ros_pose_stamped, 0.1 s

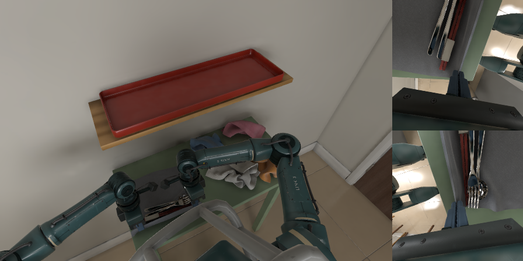R 377 -99 45, -23 0 -97, 97 1 -23, 2. L 387 101 44, -24 0 -97, -97 0 24, 2. Base. Camera 53 44 836, 60 -29 -75, -44 -90 -1
right_pose: {position: {x: 0.3771, y: -0.0988, z: 0.0446}, orientation: {x: -0.700, y: -0.705, z: 0.082, w: 0.083}}
right_gripper: {position: 0.0018}
left_pose: {position: {x: 0.3866, y: 0.1015, z: 0.0442}, orientation: {x: 0.703, y: -0.701, z: -0.085, w: 0.083}}
left_gripper: {position: 0.0019}
base: {forward: 0.0000, left: 0.0000, turn_left: 0.000}

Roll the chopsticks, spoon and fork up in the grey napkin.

right_pose: {position: {x: 0.3898, y: -0.1002, z: 0.0502}, orientation: {x: -0.693, y: -0.698, z: 0.125, w: 0.126}}
right_gripper: {position: 0.0033}
left_pose: {position: {x: 0.4030, y: 0.1027, z: 0.0497}, orientation: {x: 0.697, y: -0.695, z: -0.128, w: 0.126}}
left_gripper: {position: 0.0034}
base: {forward: -0.0002, left: 0.0000, turn_left: 0.000}
